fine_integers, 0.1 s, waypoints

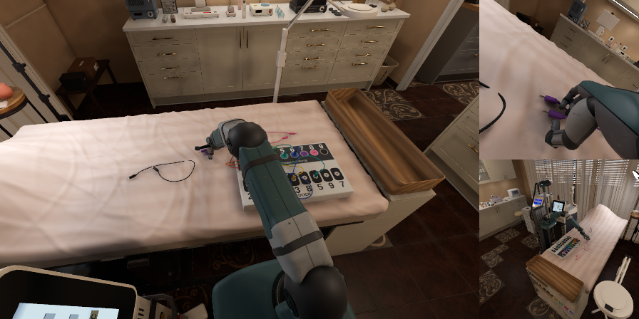R 764 152 2, 1 18 -98, 100 -5 0, 15, tips 17 26 106, 17 69 108, 6 44 75. Base. Head -12 49. Camera 16 156 798, 64 -14 -75, -21 -98 0
76407,15220,233,-21836,-20763,-1927,1524,1726,2581,10645,1742,6857,10782,644,4352,7482,0,0,0,-2141,8543

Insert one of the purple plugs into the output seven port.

76433,15238,-355,-21793,-20901,-1830,1569,1721,2574,10646,1750,6920,10738,644,4425,7568,21,1,-2,-2133,8430
